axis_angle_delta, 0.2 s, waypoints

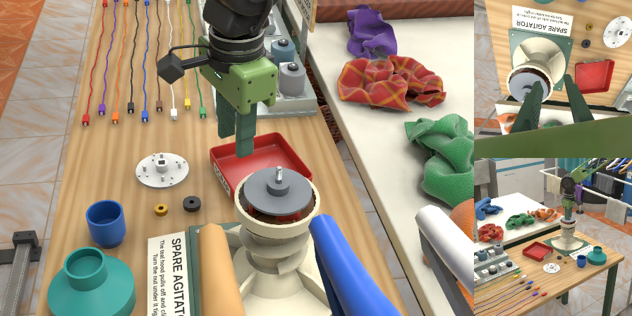R 821 -51 228, 0 0 -100, 13 99 0, 37. Camera 480 -495 665, 47 61 -64, 79 -61 1

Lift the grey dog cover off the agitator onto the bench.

position: 1.4 -4.8 1.9; rotation: -0.94 -0.30 0.15 0.1; gripper: 3.9
